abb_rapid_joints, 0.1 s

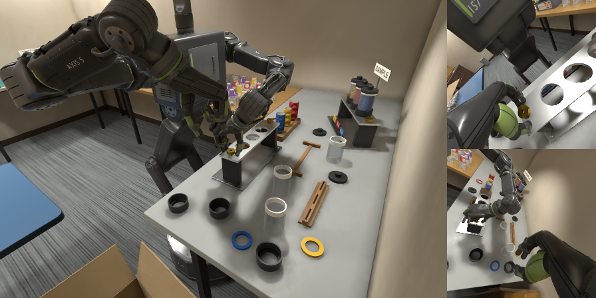R joints 130 81 -110 97 124 -82 -43, 403 -372 363, 0 0 -100, 46 89 0, 18, tips 15 30 124, 24 63 125, 6 63 125, -10 40 66, -21 39 60. L joints 79 -13 -91 71 115 -96 -102, 293 -134 148, 1 0 -100, 99 -11 0, 40, tips 15 -19 124, 24 -74 125, 6 -74 125, -10 -40 65, -21 -38 58. Torso joints 464. Base. Camera 683 -685 573, -52 68 -53, 81 58 -6
T_ROB_R: MoveAbsJ [130.3,80.7,-109.6,97.5,124.4,-82.3,-42.8], vmax, fine, tool0;
T_ROB_R: g_MoveTo 17.7;
T_ROB_R: Set_thumb [14.9,30.4,124.3];
T_ROB_R: Set_index [24.0,63.1,124.9];
T_ROB_R: Set_middle [6.2,63.2,125.1];
T_ROB_R: Set_ring [-9.7,39.8,66.1];
T_ROB_R: Set_little [-20.9,39.4,59.8];
T_ROB_L: MoveAbsJ [78.7,-12.5,-91.2,70.7,114.9,-95.6,-102.0], vmax, fine, tool0;
T_ROB_L: g_MoveTo 39.7;
T_ROB_L: Set_thumb [15.4,-19.2,124.0];
T_ROB_L: Set_index [23.9,-73.8,125.0];
T_ROB_L: Set_middle [6.1,-74.1,125.0];
T_ROB_L: Set_ring [-9.8,-40.1,64.8];
T_ROB_L: Set_little [-21.2,-38.4,57.6];
Set_torso [464.1];
Set_base [0.0,0.0,0.0];

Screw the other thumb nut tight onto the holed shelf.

T_ROB_R: MoveAbsJ [130.3,80.8,-109.6,97.5,124.4,-82.4,-42.8], vmax, fine, tool0;
T_ROB_R: g_MoveTo 17.6;
T_ROB_R: Set_thumb [14.8,30.4,123.8];
T_ROB_R: Set_index [24.0,62.9,124.9];
T_ROB_R: Set_middle [6.1,63.0,124.6];
T_ROB_R: Set_ring [-9.7,39.8,66.0];
T_ROB_R: Set_little [-20.7,39.4,59.9];
T_ROB_L: MoveAbsJ [78.1,-3.1,-90.5,82.0,114.0,-79.1,-78.4], vmax, fine, tool0;
T_ROB_L: g_MoveTo 40.2;
T_ROB_L: Set_thumb [15.4,-18.6,123.7];
T_ROB_L: Set_index [23.8,-73.3,125.0];
T_ROB_L: Set_middle [6.0,-74.6,125.0];
T_ROB_L: Set_ring [-9.8,-39.8,66.1];
T_ROB_L: Set_little [-21.3,-38.6,59.1];
Set_base [0.1,-0.1,0.0];
